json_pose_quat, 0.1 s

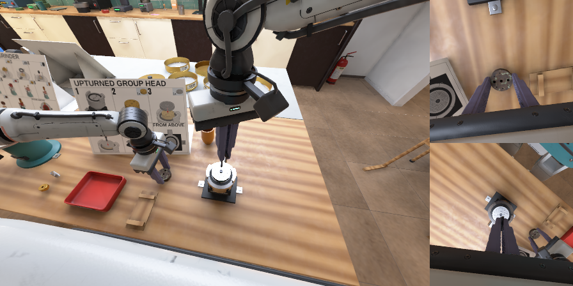R 353 27 226, 0 1 -100, -47 88 1, 4. L 369 252 19, 0 0 -100, -100 -1 0, 51. Base. Head 10 50. Camera 146 13 513, 63 11 -77, 17 -98 0
{"right": {"position": [0.353, 0.027, 0.226], "rotation": [0.001, -0.241, 0.971, 0.004], "gripper": 0.004}, "left": {"position": [0.369, 0.252, 0.019], "rotation": [0.001, 0.711, -0.704, 0.002], "gripper": 0.051}, "base": [0.000, 0.000, 0.000], "head": [0.174, 0.874]}

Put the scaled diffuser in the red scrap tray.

{"right": {"position": [0.355, 0.028, 0.225], "rotation": [0.003, -0.262, 0.965, 0.011], "gripper": 0.000}, "left": {"position": [0.369, 0.252, 0.024], "gripper": 0.041}, "head": [0.173, 0.872]}
